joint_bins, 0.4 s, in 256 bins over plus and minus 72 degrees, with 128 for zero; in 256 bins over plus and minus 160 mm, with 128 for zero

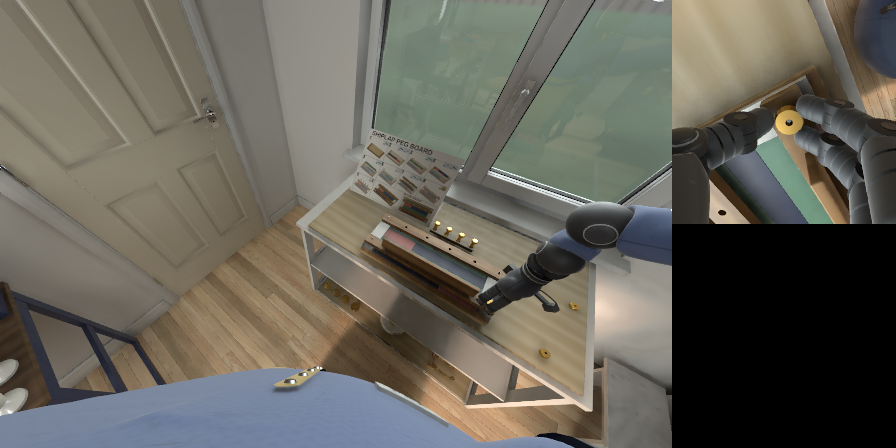R joints 103 69 -125 132 -69 -11 25, 497 -400 831, 1 1 -100, -56 83 0, 18, tips 0 -20 176, 15 20 178, -15 21 178. Torso joints 704. Base. Camera 130 10 1516, 63 15 -76, 23 -97 -1

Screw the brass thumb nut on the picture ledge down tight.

130 126 125 128 129 128 55 40 128 127 128 128 130 128 128 129 128 127 128 128 128
